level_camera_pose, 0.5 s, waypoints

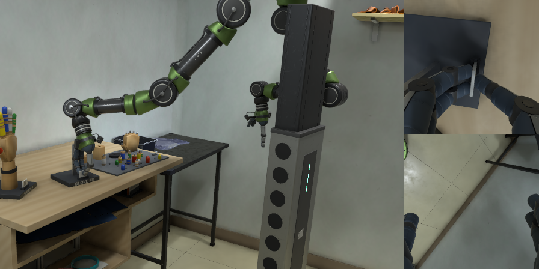R 298 419 1942, -4 87 49, -35 -48 81, 126, tips 0 -75 146, 12 74 147, -12 74 147. L -422 504 1473, -8 99 7, 76 11 -64, 0, tips 0 10 145, 12 -6 147, -12 -6 146. Base. Camera 552, 1 22 98, 100 -7 0
R574605735496587549465452581126t500500500i500500500m500500500 L394626618492599507576511436000t500500500i500500500m500500500 B500500500

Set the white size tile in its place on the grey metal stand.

R575605736495587549466452581126 L394627618491599508576512436000t500494497i500507497m500506498
